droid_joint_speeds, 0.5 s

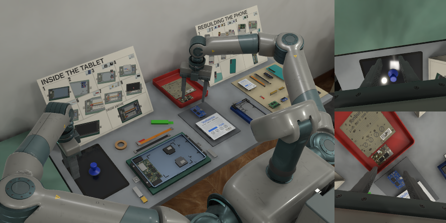R joints 112 36 -113 89 -73 81 -83, 663 -242 59, 0 -1 -100, -75 -66 0, 78. L joints 124 54 -123 103 -73 81 -48, 581 373 70, -1 1 -100, 100 0 -1, 50. Torso joints 501. Camera -208 574 1022, 59 -46 -66, -59 -81 3

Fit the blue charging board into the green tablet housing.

[0.10, 0.05, -0.11, 0.19, 0.04, -0.09, 0.81, 0.39, 0.00, 0.00, 0.00, 0.00, 0.00, 0.00, 0.00, 0.61, 0.001]
